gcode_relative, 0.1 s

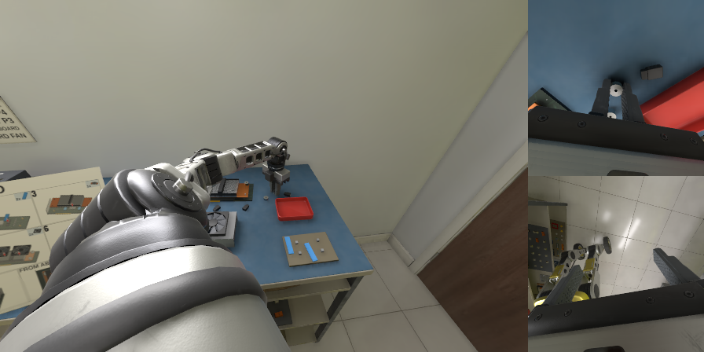R 280 -356 1143, 0 0 -100, 0 -100 0, 110. L 440 535 866, 0 0 -100, 15 -99 0, 18. Base. Head 57 36. Camera 87 74 1359, 44 68 -58, 84 -54 0

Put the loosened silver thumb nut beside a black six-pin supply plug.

T2 G91 G1 X0.0 Y0.0 Z0.0 A0.0 B0.0 C0.0 S0.0
